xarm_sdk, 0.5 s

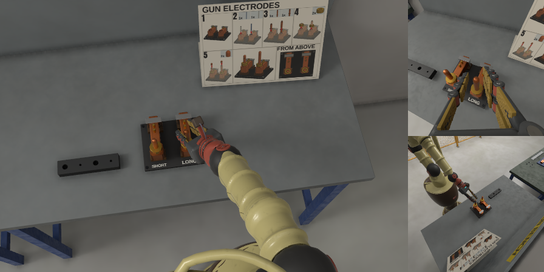R 541 -12 200, 70 8 -71, 11 -99 0, 34. Camera 38 174 1428, 35 -17 -92, -44 -90 0
arm.set_servo_cartesian([541.3, -12.2, 200.4, 179.7, -45.1, 6.6])
arm.set_gripper_position(216)

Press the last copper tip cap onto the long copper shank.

arm.set_servo_cartesian([512.6, -15.8, 270.4, 179.7, -45.1, 6.6])
